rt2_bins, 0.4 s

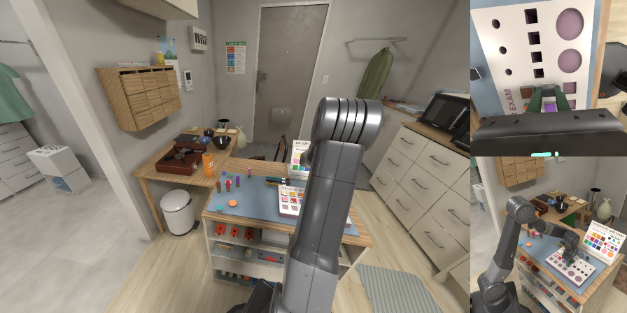R 549 60 58, 0 0 -100, -91 -42 0, 25. Base. Camera -95 53 639, 69 50 -52, 58 -81 0

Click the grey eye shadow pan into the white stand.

0 128 128 128 128 128 128 163 128 128 128
